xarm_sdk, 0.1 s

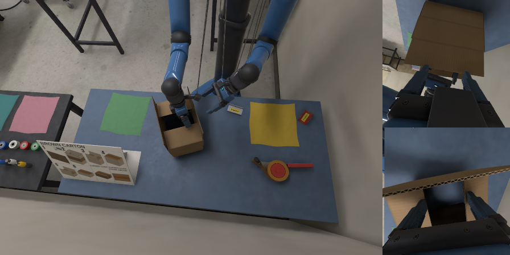R 533 -14 227, 6 20 -98, 75 64 18, 94. L 460 70 306, 47 -58 -67, 77 64 0, 81. Base. Camera 833 208 1067, -29 -19 -94, -41 91 -6
right.set_servo_cartesian([532.8, -13.7, 226.7, 169.7, -6.5, 131.8])
right.set_gripper_position(848)
left.set_servo_cartesian([460.4, 69.6, 306.1, -179.7, 48.2, 129.9])
left.set_gripper_position(732)
base.move(0.0, 0.0, 0.0)

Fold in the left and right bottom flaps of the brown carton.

right.set_servo_cartesian([531.0, -16.0, 234.7, 167.2, -6.6, 132.1])
right.set_gripper_position(847)
left.set_servo_cartesian([460.6, 69.7, 305.9, -179.6, 48.2, 130.0])
base.move(0.0, -0.1, 0.0)
